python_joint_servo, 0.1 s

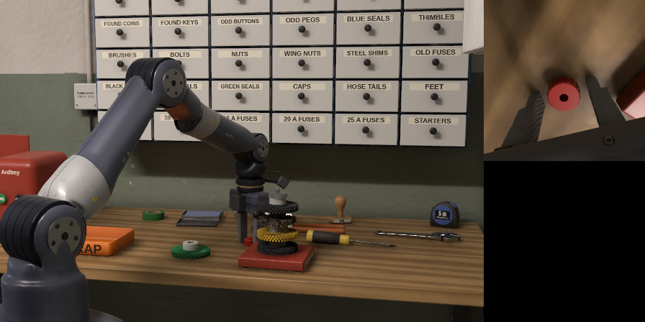R joints 13 52 60 0 68 16, 616 -126 13, -1 0 -100, -48 -88 0, 48. Torso joints 448. Camera -778 -781 406, 89 43 -13, 44 -90 0
arm.servo_j([0.224, 0.912, 1.042, 0.001, 1.192, 0.271])
arm.gripper.move(0.048)
torso.move(0.448)

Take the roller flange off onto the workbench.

arm.servo_j([0.225, 0.886, 1.022, 0.000, 1.238, 0.271])
arm.gripper.move(0.054)
